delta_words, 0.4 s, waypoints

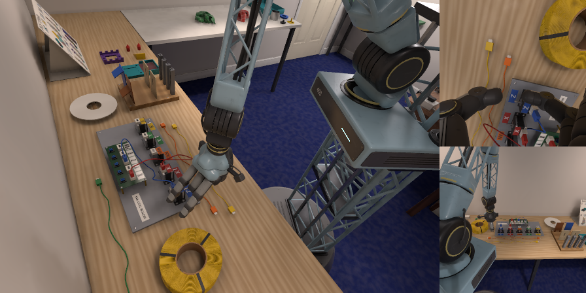R 45 639 433, -4 100 -4, -73 -5 -68, 31, tips 0 -28 158, 30 125 157, 0 26 160, -30 125 157. Base. Camera 762, 9 72 69, 99 -12 0

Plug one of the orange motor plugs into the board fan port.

R right 18 down 63 near 11 cw 18 tipleft 1 close 1t500500500i500499501m500500500r500500500 B500500500
